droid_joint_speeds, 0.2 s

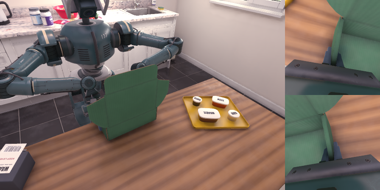R joints 88 39 -98 118 -126 78 -97, 480 -113 878, 51 2 -86, 4 -100 0, 10. L joints 88 42 -98 120 -125 79 -96, 473 137 877, 49 1 -87, 1 -100 -1, 10. Torso joints 333. Base. Camera 1016 -241 1473, -67 42 -61, 51 86 3

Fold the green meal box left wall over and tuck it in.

[-0.01, -0.20, 0.03, -0.66, 0.14, -0.21, -0.40, 0.93, -0.01, -0.19, 0.06, -0.70, 0.17, -0.27, -0.48, 0.93, 0.001, 0.000, 0.000, 0.00]
